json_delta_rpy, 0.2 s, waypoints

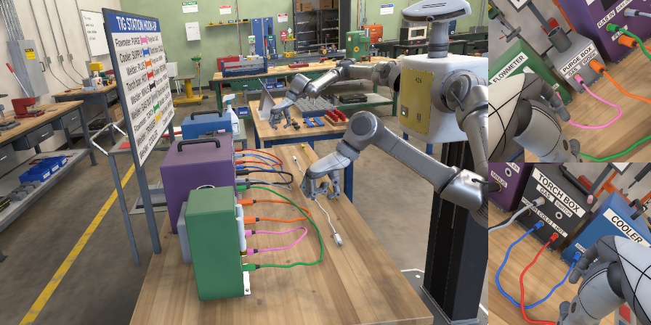R 560 -400 187, 1 -1 -100, 100 9 1, 16, tips 16 28 122, 18 73 123, 7 47 80, -11 43 71. L 558 356 186, 1 0 -100, -100 10 -1, 17, tips 16 -28 122, 17 -74 124, 7 -47 80, -11 -43 71. Base. Camera 778 1216 650, -1 -93 -36, -99 5 -9

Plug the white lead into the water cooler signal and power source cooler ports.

{"right": {"position": {"x": -4.9, "y": -7.1, "z": -0.9}, "rotation": {"roll": 0.0, "pitch": 0.8, "yaw": -2.5}, "grip": 0.15, "thumb": {"thumb_x": -0.3, "thumb_y": 0.4, "thumb_z": 0.0}, "middle": {"middle_x": 0.0, "middle_y": 0.0, "middle_z": 0.1}, "ring": {"ring_x": 0.0, "ring_y": 0.0, "ring_z": 0.1}}, "left": {"position": {"x": -4.7, "y": 12.6, "z": -1.8}, "rotation": {"roll": -0.3, "pitch": 1.1, "yaw": 3.0}, "grip": 0.17, "thumb": {"thumb_x": -0.3, "thumb_y": 0.0, "thumb_z": 0.0}, "index": {"index_x": -0.2, "index_y": 0.1, "index_z": 0.0}, "middle": {"middle_x": 0.0, "middle_y": -0.1, "middle_z": 0.2}, "ring": {"ring_x": 0.0, "ring_y": 0.0, "ring_z": 0.1}}, "base": {"forward": 0.1, "left": 0.0, "turn_left": 0.0}}
